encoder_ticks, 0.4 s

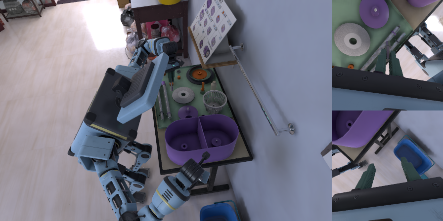R joints 117 56 -59 103 101 -96 -21, 524 -257 967, 12 35 -93, 95 -32 0, 60. L joints 114 91 -48 132 123 -100 5, 321 346 979, 2 -28 -96, -70 -69 19, 9. Torso joints 298. Base. Camera 511 -683 1959, -15 62 -77, 99 14 -7
3384,2681,1382,3225,3201,953,1805,60,3340,3078,1504,3548,3449,908,2106,9,298,0,0,2048

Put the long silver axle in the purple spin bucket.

3384,2681,1382,3225,3201,954,1804,60,3423,2821,1470,3533,3411,899,2343,0,298,0,0,2048
